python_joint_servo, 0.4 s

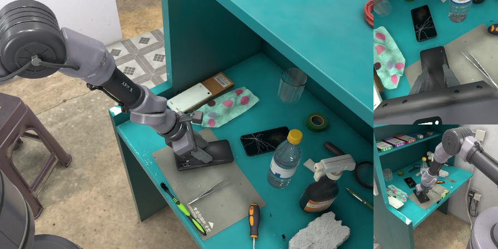R joints 57 66 87 -130 9 -44, 355 -553 28, 20 -50 -84, -93 -37 0, 40. Torso joints 162. Camera -207 -610 911, 59 11 -80, 18 -98 -1
arm.servo_j([0.994, 1.145, 1.524, -2.272, 0.160, -0.774])
arm.gripper.move(0.040)
torso.move(0.162)

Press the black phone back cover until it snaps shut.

arm.servo_j([0.994, 1.176, 1.504, -2.280, 0.159, -0.765])
